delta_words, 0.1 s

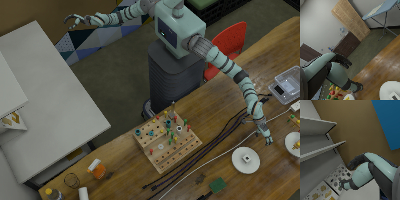R -550 1269 1283, -80 23 -55, -59 -15 80, 42, tips 13 12 104, 18 67 105, 3 67 105. L 572 1452 578, 11 98 -16, -57 20 80, 56, tips 13 -5 105, 18 -74 105, 3 -74 105. Base. Camera 1809, -2 87 50, 100 3 0

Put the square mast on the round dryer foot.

R up 1 open 1i500500500m500500500 L left 2 cw 1 tipright 1 close 4t500497500i500504500m500504500 B500500500
